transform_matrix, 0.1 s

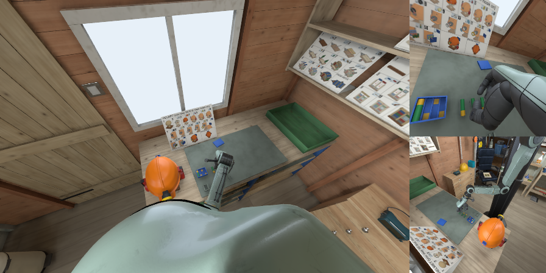R 408 -373 100, 1 17 -98, 68 -73 -12, 7, tips 22 38 129, 24 75 131, 8 52 89, -13 48 80. Base. Head -36 52. Camera 91 -44 981, 50 -36 -78, -59 -81 0
matrix: 0.736 0.677 0.009 0.408 0.666 -0.725 0.174 -0.373 0.124 -0.122 -0.985 0.100; gripper: 0.007; thumb: 0.022 0.038 0.129; index: 0.024 0.075 0.131; middle: 0.008 0.052 0.089; ring: -0.013 0.048 0.080
base: 0.000 0.000 0.000
head: -0.626 0.902

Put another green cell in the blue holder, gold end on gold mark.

matrix: 0.874 0.484 0.030 0.402 0.473 -0.864 0.173 -0.390 0.110 -0.137 -0.984 0.098; index: 0.024 0.074 0.131; middle: 0.008 0.052 0.088
head: -0.623 0.902
